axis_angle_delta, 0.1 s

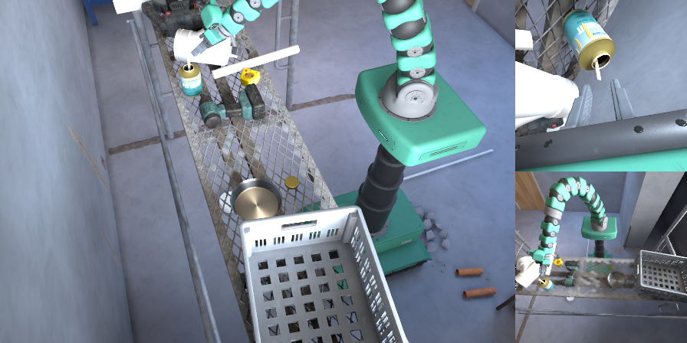R 624 -366 166, 65 -28 -71, 66 67 34, 28. Camera 786 790 1055, -17 -56 -81, -95 31 -2

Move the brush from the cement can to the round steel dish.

position: 0.5 -0.3 -0.6
